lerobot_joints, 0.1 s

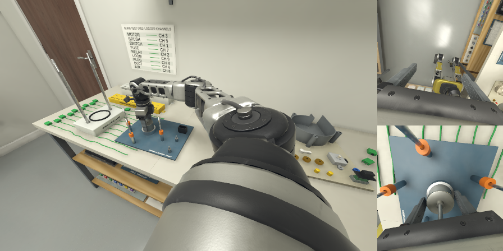R joints 69 58 -72 56 -99 84 -25, 499 -504 57, 1 0 -100, 36 -93 0, 68. L joints 156 40 -110 104 -37 103 -119, 299 164 442, 0 0 -100, 0 -100 0, 110. Torso joints 401. Base. Head -66 38. Camera 75 -79 487, 32 -72 -61, -91 -41 0
{"right_j1.pos": 69.2, "right_j2.pos": 58.3, "right_j3.pos": -72.0, "right_j4.pos": 55.8, "right_j5.pos": -98.9, "right_j6.pos": 83.6, "right_j7.pos": -24.8, "right_grip.pos": 62, "left_j1.pos": 155.7, "left_j2.pos": 40.4, "left_j3.pos": -110.2, "left_j4.pos": 104.1, "left_j5.pos": -37.3, "left_j6.pos": 103.2, "left_j7.pos": -119.0, "left_grip.pos": 100, "t1.pos": 400.7, "forward.pos": 0.0, "left.pos": 0.0, "turn_left.pos": 0.0, "pan.pos": -66.1, "tilt.pos": 37.9}

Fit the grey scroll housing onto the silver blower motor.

{"right_j1.pos": 69.5, "right_j2.pos": 58.8, "right_j3.pos": -71.9, "right_j4.pos": 56.4, "right_j5.pos": -98.9, "right_j6.pos": 84.1, "right_j7.pos": -24.4, "right_grip.pos": 62, "left_j1.pos": 155.7, "left_j2.pos": 40.4, "left_j3.pos": -110.2, "left_j4.pos": 104.1, "left_j5.pos": -37.3, "left_j6.pos": 103.2, "left_j7.pos": -118.9, "left_grip.pos": 100, "t1.pos": 400.7, "forward.pos": -0.2, "left.pos": 0.0, "turn_left.pos": 0.0, "pan.pos": -66.0, "tilt.pos": 37.9}
